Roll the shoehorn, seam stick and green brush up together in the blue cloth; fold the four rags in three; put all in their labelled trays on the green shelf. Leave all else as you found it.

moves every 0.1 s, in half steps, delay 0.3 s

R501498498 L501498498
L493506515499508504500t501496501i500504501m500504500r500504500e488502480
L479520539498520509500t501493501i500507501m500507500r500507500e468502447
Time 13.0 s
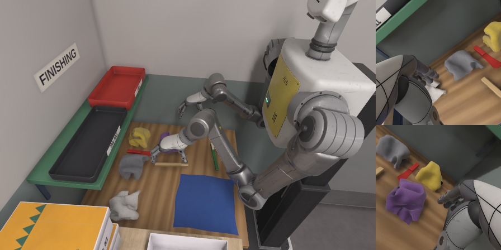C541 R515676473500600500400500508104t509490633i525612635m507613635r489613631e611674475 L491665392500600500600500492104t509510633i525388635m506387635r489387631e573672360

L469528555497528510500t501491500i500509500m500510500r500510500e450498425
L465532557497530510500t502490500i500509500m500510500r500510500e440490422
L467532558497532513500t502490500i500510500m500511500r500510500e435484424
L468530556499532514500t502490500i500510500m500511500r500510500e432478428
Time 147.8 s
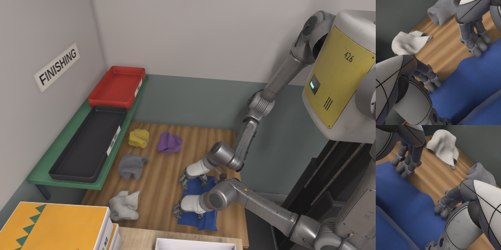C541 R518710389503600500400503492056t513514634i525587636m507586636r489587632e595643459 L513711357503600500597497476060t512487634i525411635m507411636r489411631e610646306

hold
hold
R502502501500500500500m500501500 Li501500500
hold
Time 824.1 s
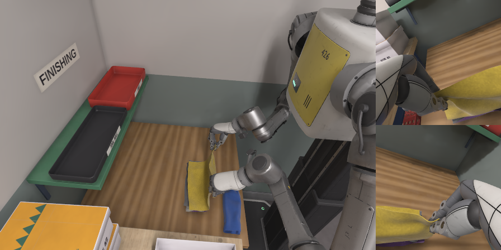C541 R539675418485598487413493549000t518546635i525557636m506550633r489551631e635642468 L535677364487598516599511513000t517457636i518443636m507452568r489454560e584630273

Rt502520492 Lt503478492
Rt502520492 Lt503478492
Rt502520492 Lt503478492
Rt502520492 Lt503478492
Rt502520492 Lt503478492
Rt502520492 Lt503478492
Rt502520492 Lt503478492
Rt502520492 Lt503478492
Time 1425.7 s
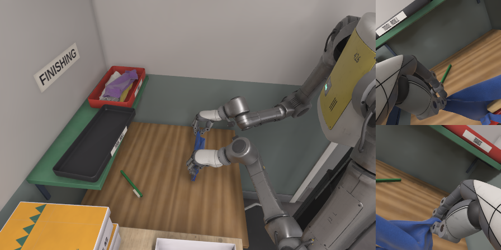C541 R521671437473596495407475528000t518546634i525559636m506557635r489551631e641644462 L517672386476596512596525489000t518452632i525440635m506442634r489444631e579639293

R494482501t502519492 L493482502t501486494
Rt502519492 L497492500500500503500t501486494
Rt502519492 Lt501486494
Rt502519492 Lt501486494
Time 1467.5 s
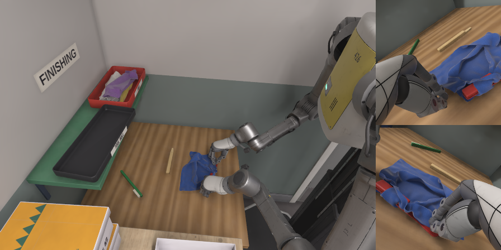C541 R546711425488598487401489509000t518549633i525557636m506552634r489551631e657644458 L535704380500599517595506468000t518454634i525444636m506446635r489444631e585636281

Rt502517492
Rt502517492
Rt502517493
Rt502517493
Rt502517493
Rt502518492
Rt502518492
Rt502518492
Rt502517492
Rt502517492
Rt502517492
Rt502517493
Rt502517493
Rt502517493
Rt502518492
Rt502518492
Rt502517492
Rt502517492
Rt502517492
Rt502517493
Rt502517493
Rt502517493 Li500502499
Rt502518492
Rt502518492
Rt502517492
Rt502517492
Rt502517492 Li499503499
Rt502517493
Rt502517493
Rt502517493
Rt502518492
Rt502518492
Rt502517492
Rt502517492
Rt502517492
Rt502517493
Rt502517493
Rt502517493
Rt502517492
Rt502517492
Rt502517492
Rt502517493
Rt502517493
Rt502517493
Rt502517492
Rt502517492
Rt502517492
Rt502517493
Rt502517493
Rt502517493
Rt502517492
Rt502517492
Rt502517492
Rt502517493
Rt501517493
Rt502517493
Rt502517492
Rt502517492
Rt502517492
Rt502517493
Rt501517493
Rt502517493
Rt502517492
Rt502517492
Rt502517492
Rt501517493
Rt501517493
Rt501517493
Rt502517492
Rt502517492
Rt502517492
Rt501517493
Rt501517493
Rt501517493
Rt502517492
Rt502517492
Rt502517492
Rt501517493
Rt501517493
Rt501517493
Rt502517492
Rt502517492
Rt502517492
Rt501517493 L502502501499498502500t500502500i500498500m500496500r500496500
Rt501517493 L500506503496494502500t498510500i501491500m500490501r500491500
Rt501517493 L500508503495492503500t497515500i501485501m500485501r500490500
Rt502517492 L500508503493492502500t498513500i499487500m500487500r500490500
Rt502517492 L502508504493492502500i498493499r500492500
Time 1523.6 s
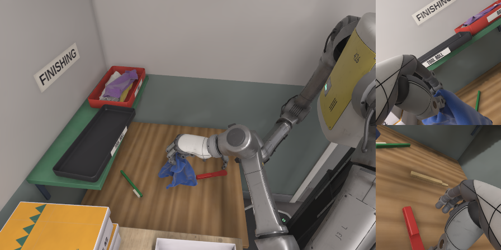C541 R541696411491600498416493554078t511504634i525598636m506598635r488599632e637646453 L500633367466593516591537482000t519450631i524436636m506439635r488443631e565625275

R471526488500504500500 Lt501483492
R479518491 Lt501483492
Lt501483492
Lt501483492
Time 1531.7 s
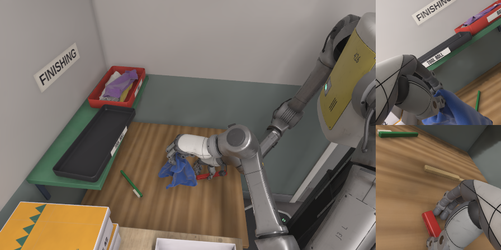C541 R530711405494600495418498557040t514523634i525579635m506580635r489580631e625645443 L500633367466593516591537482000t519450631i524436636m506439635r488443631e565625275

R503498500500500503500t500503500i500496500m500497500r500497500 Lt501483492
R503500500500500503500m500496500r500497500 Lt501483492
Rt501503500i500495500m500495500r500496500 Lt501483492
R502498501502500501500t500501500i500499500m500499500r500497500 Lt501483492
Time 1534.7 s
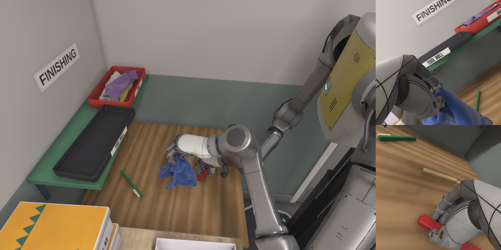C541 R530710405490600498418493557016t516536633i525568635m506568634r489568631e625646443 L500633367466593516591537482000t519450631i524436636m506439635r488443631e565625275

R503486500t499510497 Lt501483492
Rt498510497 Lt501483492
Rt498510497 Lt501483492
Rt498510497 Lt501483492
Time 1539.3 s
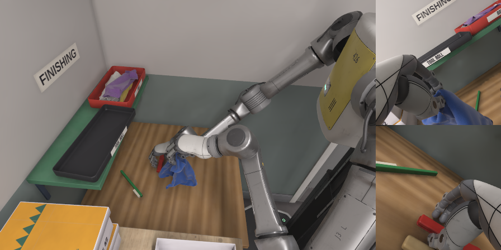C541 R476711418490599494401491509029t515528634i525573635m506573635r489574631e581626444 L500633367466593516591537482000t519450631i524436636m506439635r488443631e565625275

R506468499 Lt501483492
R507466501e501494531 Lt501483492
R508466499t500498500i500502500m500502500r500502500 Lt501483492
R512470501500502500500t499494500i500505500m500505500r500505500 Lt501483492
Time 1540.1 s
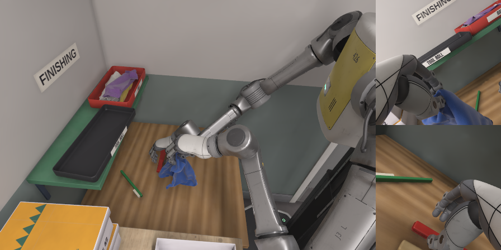C541 R477702418490599494401490509033t515526634i525575635m506576635r489576631e584626454 L500633367466593516591537482000t519450631i524436636m506439635r488443631e565625275

R554480502500508503500 Lt501483492
R562480506499508502500 Lt501483492
R568482505499508502500e555520528 Lt501483492
R575484505500508503500e559520529 Lt501483492
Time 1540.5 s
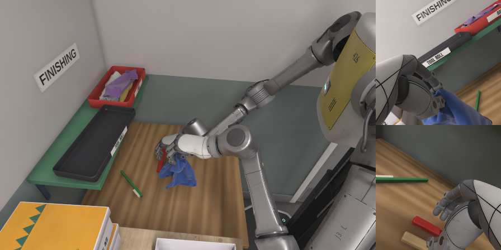C541 R484697418487599494402488514040t514523634i525579635m506578635r489579631e592630459 L500633367466593516591537482000t519450631i524436636m506439635r488443631e565625274

R576486504500506503500 Lt501483492
R554492502499504502500 Lt501483492
Lt501483492
Lt501483492
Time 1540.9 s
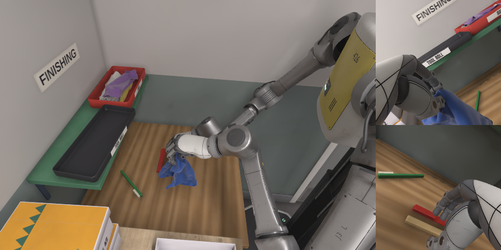C541 R497693420485599494403486520040t514523634i525579635m506578635r489579631e604634465 L500633367466593516591537482000t519450631i524436636m506439635r488443631e565625274

Lt501483492
Lt501483492
Lt501483492
R504496501 Lt501483492
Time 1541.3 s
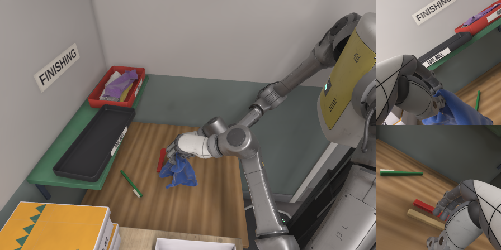C541 R504692420484599494404486522040t514523634i525579635m506578635r489579631e610636467 L500633367466593516591537482000t519450631i524436636m506439635r488443631e565625275

Lt501483492
R502498501 Lt501483492
Lt501483492
Lt501483492
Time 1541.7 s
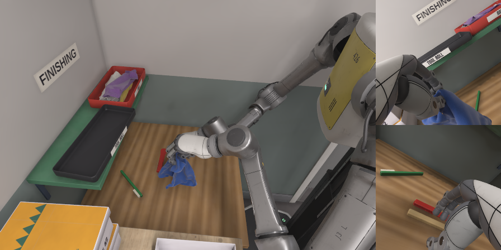C541 R504692420484599494404486522040t514523634i525579635m506578635r489579631e610636467 L500633367466593516591537482000t519450631i524436636m506439635r488443631e565625275

Lt501483492
Lt501483492
Lt501483492
Lt501483492
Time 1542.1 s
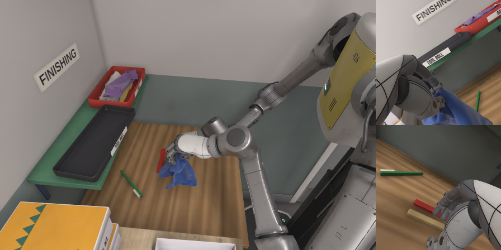C541 R504692420484599494404486522040t514523634i525579635m506578635r489579631e609636467 L500633367466593516591537482000t519450631i524436636m506439635r488443631e565625275

Lt501483492
Lt501483492
Lt501483492
Lt501483492
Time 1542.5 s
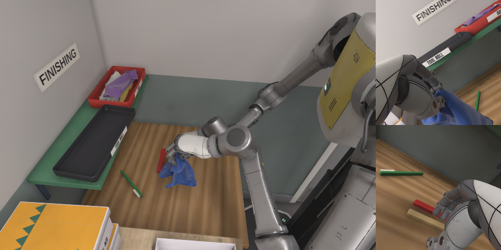C541 R504692420484599494404486522040t514523634i525579635m506578635r489579631e610636467 L500633367466593516591537482000t519450631i524436636m506439635r488443631e565625275

Lt501483492
Lt501483492
Lt501483492
Lt501483492
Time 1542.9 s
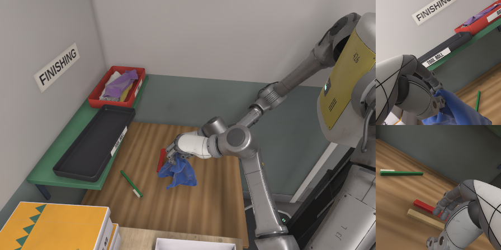C541 R504692420484599494404486522040t514523634i525579635m506578635r489579631e610636467 L500633367466593516591537482000t519450631i524436636m506439635r488443631e565625275

Lt501483492
Lt501483492
Lt501483492
Lt501483492
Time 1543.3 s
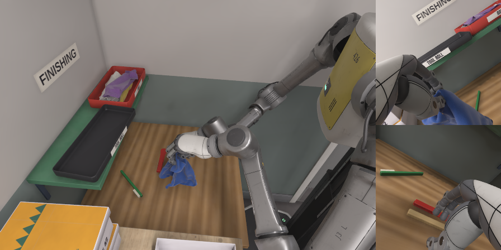C541 R504692420484599494404486522040t514523634i525579635m506578635r489579631e610636467 L500633367466593516591537482000t519450631i524436636m506439635r488443631e565625275

Lt501483492
Lt501483492
Lt501483492
Lt501483492
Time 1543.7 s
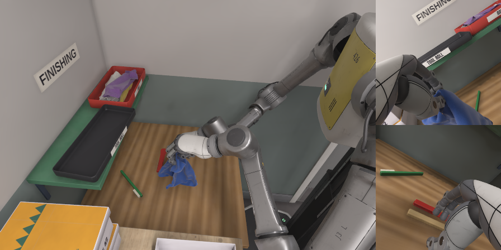C541 R504692420484599494404486522040t514523634i525579635m506578635r489579631e610636467 L500633367466593516591537482000t519450631i524436636m506439635r488443631e565625275

Lt501483492
Lt501483492
Lt501483492
Re510510480 Lt501483492
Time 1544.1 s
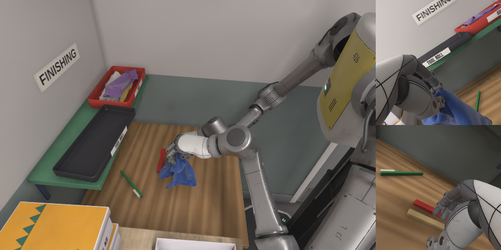C541 R504692420484599494404486522040t514523634i525579635m506578635r489579631e610636467 L500633367466593516591537482000t519450631i524436636m506439635r488443631e565625275

Re525522456 Lt501483492
Re531528441 Lt501483492
Re529526441 Lt501483492
Lt501483492
Re505506481 Lt501483492
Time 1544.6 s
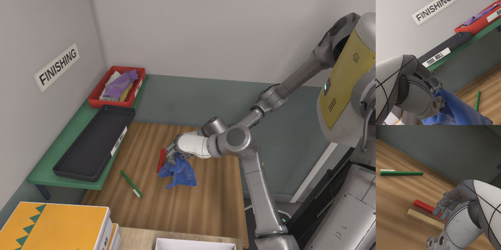C541 R504692420484599494403486522040t514523634i525579635m506578635r489579631e612638463 L500633367466593516591537482000t519450631i524436636m506439635r488443631e565625275

Lt501483492
Lt501483492
Lt501483492
Lt501483492
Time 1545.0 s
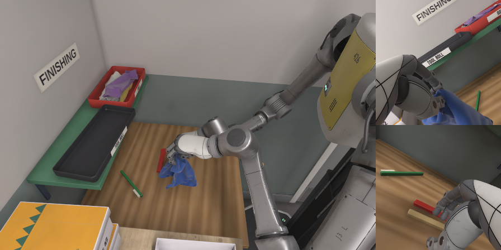C541 R504692420484599494403486522040t514523634i525579635m506578635r489579631e616642455 L500633367466593516591537482000t519450631i524436636m506439635r488443631e565625275

Lt501483492
Lt501483492
Lt501483492
Lt501483492
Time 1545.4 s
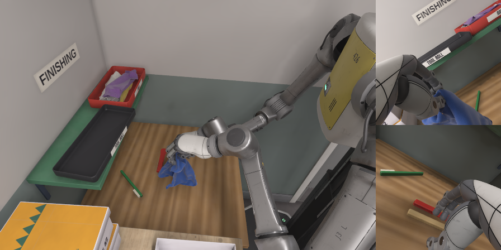C541 R504692420484599494404486522040t514523634i525579635m506578635r489579631e617642454 L500633367466593516591537482000t519450631i524436636m506439635r488443631e565625275

Lt501483492
Lt501483492
R506498502t500498500i500502500m500503500r500502500 L503498502t501483492
R527494508500498503500t499495500i500505500m500505500r500505500 L507500511t501483492
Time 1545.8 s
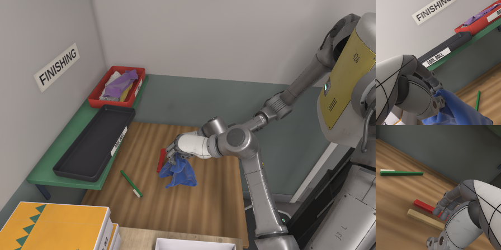C541 R504692420484599494404486522040t514523634i525579635m506578635r489579631e617642454 L500633367466593516591537482000t519450631i524436636m506439635r488443631e565625275

R548492517501498506500 L514502518t501483492
R559490521501498508500 L517502524t501483492
R562490521501498508500 L516502525t501483492
R560490517501498508500 L514502524t501483492
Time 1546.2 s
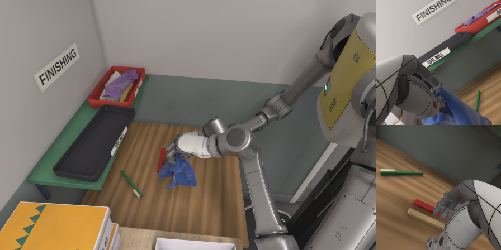C541 R506692420484598494403485522044t514521634i525581635m506581635r489581631e619642455 L500633367466593516591537482000t519450631i524436636m506439635r488443631e565625275

R556490516501498508500e558500523 L513504523t501483492
R556490513499498507500 L511504524t501483492
R554492512501498506500 L511502524t501483492
R554492509501498506500 L514502524t501483492
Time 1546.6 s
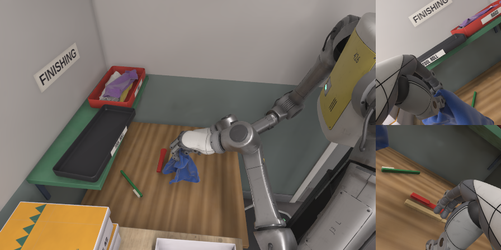C541 R518690424478597495404479520050t513518634i525584635m506583635r489584631e633644459 L503634372466593516591537483000t519450631i524436636m506439635r488443631e565628280

R553490507501498508500 L516504525t501483492e494508523
R555490505502498507500 L516504525t501483492
R553492504502496507500 L513502526t501483492
R549492503501494506500e548490517 L513502526t501483492
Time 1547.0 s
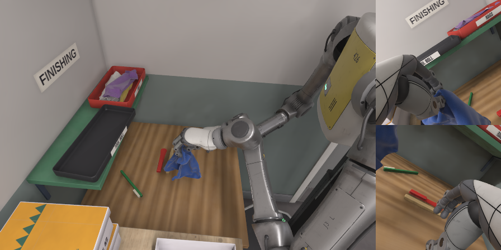C541 R528688427473596495405474519050t513518634i525584635m506583635r489584631e645644463 L505635377466593516591537482000t519450631i524436636m506439635r488443631e565631285

R549492503501494506500e545488518 L513504528t501483492
R549490503503494505500 L513504528t501483492
R548490500503494505500 L515504527t501483492
R547490499501494506500 L515502527t501483492
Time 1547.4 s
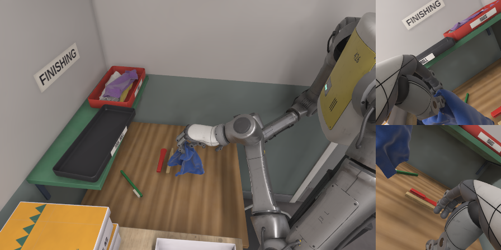C541 R538686428469595496406470516050t513518634i525584635m506583635r489584631e657642465 L507636382466593516591537483000t519450631i524436636m506439635r488443631e564633291

R547490499501494506500 L515502527t501483492
R547492499503496505500 L513504528t501483492
R541492499503496505500e540486504 L512504527t501483492e495504526
R527494498 L508500516t501483492
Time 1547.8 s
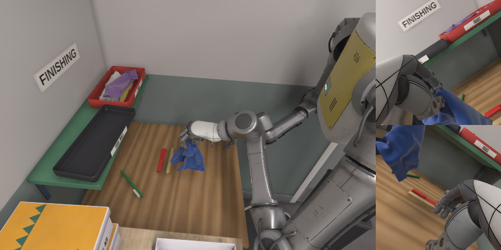C541 R548684428465594496407466511050t513518634i525584635m506583635r489584631e668640466 L510637388466593516591537482000t519450631i524436636m506439635r488443631e565635297

Lt501483492
Lt501483492
Lt501483492
Lt501483492
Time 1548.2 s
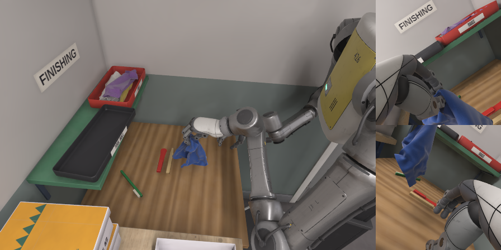C541 R556683428462592497408462508050t513518634i525584635m506583635r489584631e676637467 L512638393466592516591537482000t519450631i524436636m506439635r488443631e564637302

Lt501483492
L504498501t501483492
Lt501483492
Lt501483492
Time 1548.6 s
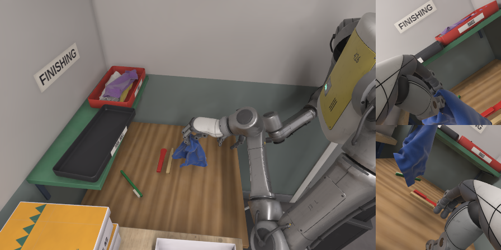C541 R556683428462592496408462508050t513518634i525584635m506583635r489584631e676637467 L512638394466593516591537482000t519450631i524436636m506439635r488443631e564637302

Lt501483492
Lt501483492
Lt501483492
Lt501483492
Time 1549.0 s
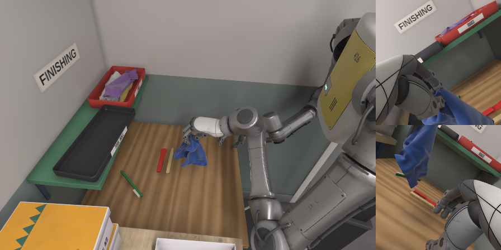C541 R556682428462592496408462508050t513518634i525584635m506583635r489584631e676637467 L512638394466593516591537482000t519450631i524436636m506439635r488443631e564637302

Lt501483492
Lt501483492
Lt501483492
Lt501483492
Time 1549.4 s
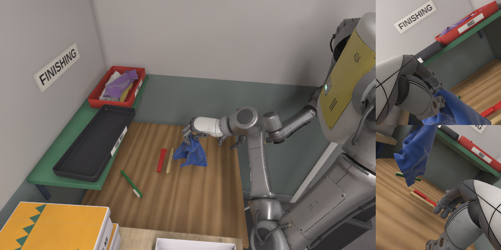C541 R556682428462592496408462508050t513518634i525584635m506583635r489584631e676637467 L512638394466593516591537482000t519450631i524436636m506439635r488443631e564637302

Lt501483492
Lt501483492
Lt501483492
Lt501483492
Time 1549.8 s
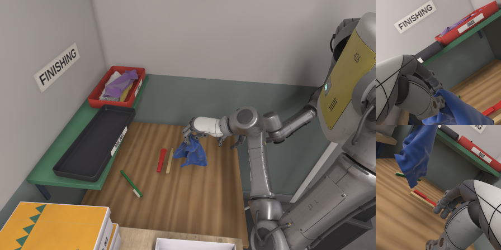C541 R556682428462592496408462508050t513518634i525584635m506583635r489584631e676637467 L512638394466593516591537482000t519450631i524436636m506439635r488443631e564637302

Lt501483492
Lt501483492
Lt501483492
Lt501483492
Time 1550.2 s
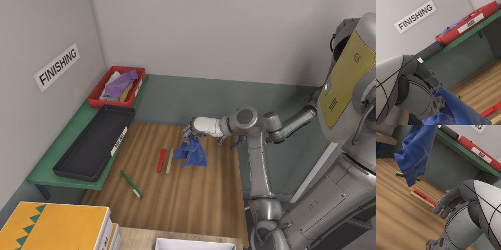C541 R556682428462592496408462508050t513518634i525584635m506583635r489584631e676637467 L512638394466593516591537482000t519450631i524436636m506439635r488443631e564637302

Lt501483492
Lt501483492
Lt501483492
Lt501483492
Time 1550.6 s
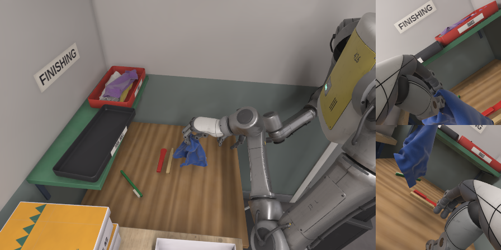C541 R556682428462592496408462508050t513518634i525584635m506583635r489584631e676637467 L512638394466593516591537482000t519450631i524436636m506439635r488443631e564637302

Lt501483492
Lt501483492
Lt501483492
Lt501483492
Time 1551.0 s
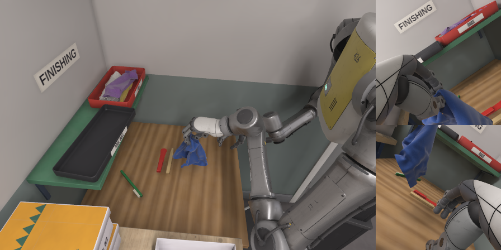C541 R556682428462592496408462508050t513518634i525584635m506583635r489584631e676637467 L512638394466593516591537482000t519450631i524436636m506439635r488443631e564637302

Lt501483492
Lt501483492
Lt501483492
Lt501483492
Lt501483492
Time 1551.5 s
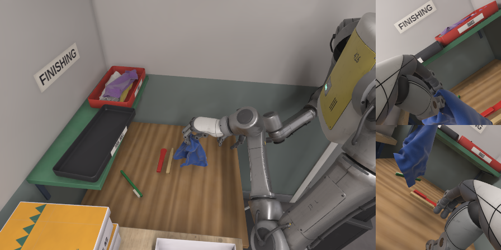C541 R556682428462592496408462508050t513518634i525584635m506583635r489584631e676637467 L512638394466593516591537482000t519450631i524436636m506439635r488443631e564637302

Lt501483492
Lt501483492
Lt501483492
Lt501483492
Lt501483492
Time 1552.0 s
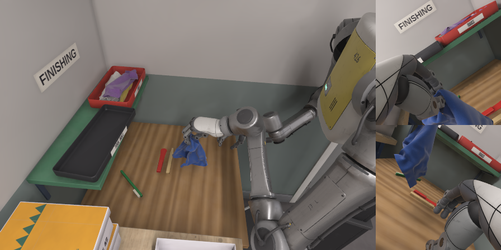C541 R556682428462592496408462508050t513518634i525584635m506583635r489584631e676637467 L512638394466593516591537482000t519450631i524436636m506439635r488443631e564637302

Lt501483492
Lt501483492
Lt501483492
Lt501483492
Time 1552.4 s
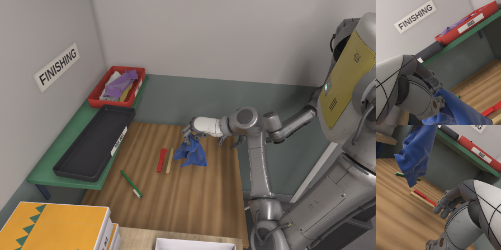C541 R556683428462592496408462508050t513518634i525584635m506583635r489584631e676637467 L512638394466593516591537482000t519450631i524436636m506439635r488443631e564637302

R497500498 Lt501483492
R475506493497498500500 Lt501483492
R453512488493498499500 Lt501483492
R444514487493498499500 Lt501483492
R447512486494498498500 Lt501483492
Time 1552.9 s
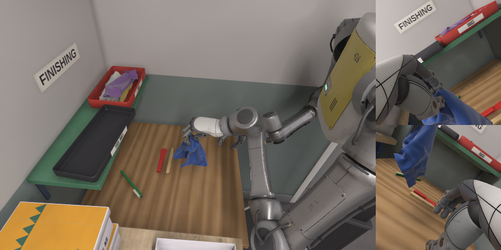C541 R556683428462592496408462508050t513518634i525584635m506583635r489584631e676637467 L512638394466593516591537482000t519450631i524436636m506439635r488443631e564637302

R450510486494496498500 Lt501483492
R452508487494496498500 Lt501483492
R455506490493498499500e444506509 Lt501483492
R457504489493498499500t500502500i500498500m500499500r500498500e447504509 Lt501483492
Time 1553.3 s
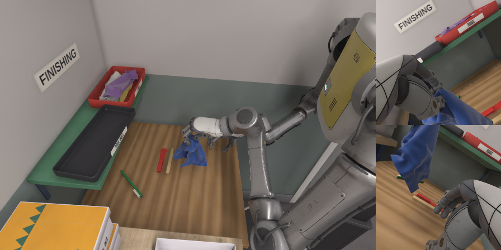C541 R544686425463593491407464508050t513518634i525584635m506583635r489584631e665640466 L512638394466593516591537482000t519450631i524436636m506439635r488443631e564637302

R458502492496496499500t500505500m500500501e450502509 Lt501483492
R456500491496494499500t501512499i500494500m500498500r500499500 Lt501483492
R455500492497494500500t500501500i500499500m500500501 Lt501483492
R457500494497494500500t499497500i500501500m500499500 Lt501483492
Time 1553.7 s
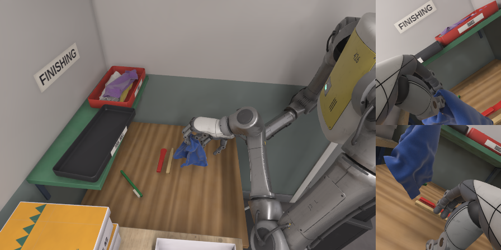C541 R534688422464592485407465508048t513519634i525583635m506583635r489583631e654642468 L512638394466593516591537482000t519450631i524436636m506439635r488443631e564637302

R461498492497494500500 Lt501483492
R468498492497494500500 Lt501483492
R476498491497494500500 Lt501483492
R486500489497494500500r500499500 Lt501483492
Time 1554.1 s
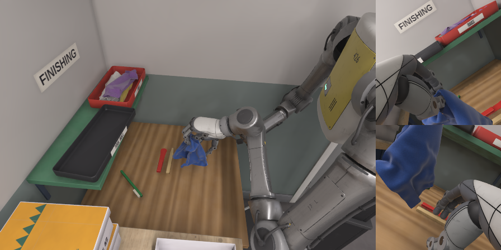C541 R524688421465592482406466504044t514522634i525581635m506582635r489582631e644642469 L512638394466593516591537482000t519450631i524436636m506439635r488443631e564637302

R492498484t500505500i500497500m500498500 Lt501483492
R499498482t500501500i500499500m500499500 Lt501483492
R500498480t500504500i500497500m500498500 Lt501483492
R500498477t500498500i500501500m501500500 Lt501483492
